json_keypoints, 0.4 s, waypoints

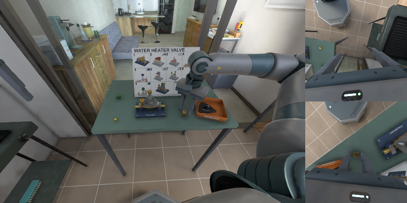R 428 -336 44, 0 0 -100, 88 47 0, 37. L 542 315 236, 0 0 -100, 0 100 0, 128. Camera 132 -32 468, 68 -28 -68, -38 -93 0
{"right": {"points": [427.6, -336.1, 163.6, 402.8, -349.4, 43.5, 452.8, -322.5, 43.6]}, "left": {"points": [542.7, 314.4, 355.8, 542.4, 388.5, 235.9, 542.4, 240.5, 235.7]}}

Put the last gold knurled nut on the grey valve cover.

{"right": {"points": [427.5, -336.0, 160.7, 402.4, -349.4, 40.7, 452.8, -323.1, 40.7]}, "left": {"points": [542.1, 314.9, 355.9, 542.0, 389.0, 235.9, 542.0, 241.0, 235.8]}}
